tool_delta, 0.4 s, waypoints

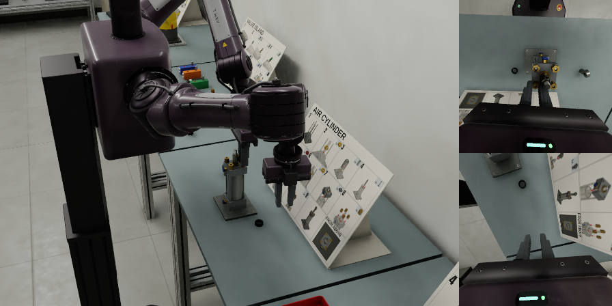R 138 794 1075, 0 100 0, 99 0 15, 19. L 39 793 1269, 0 100 0, -27 0 96, 12. Base. Camera 966, 0 52 86, 100 0 0

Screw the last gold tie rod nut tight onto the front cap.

R500500500 L498500500500500500515 B500500500
